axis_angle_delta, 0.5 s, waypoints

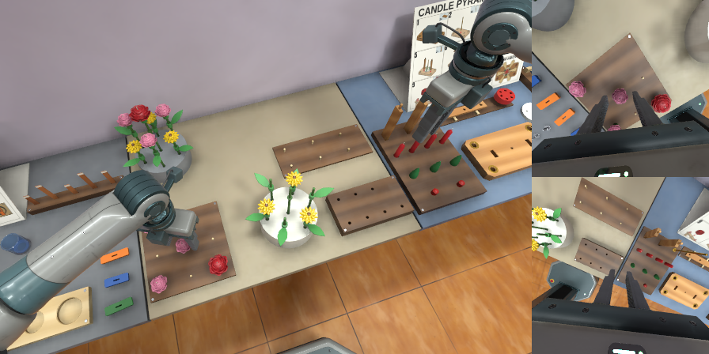R 591 -343 247, 1 0 -100, 31 -95 0, 26. L 581 237 57, 0 0 -100, -45 -89 0, 58. Base. Camera 298 90 793, 47 -12 -88, -29 -96 -2

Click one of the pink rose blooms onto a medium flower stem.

right position: 0.0 0.0 0.0
left position: 0.0 0.0 -2.9; rotation: -0.31 -0.56 0.77 0.6
base: 0.0 0.0 0.0
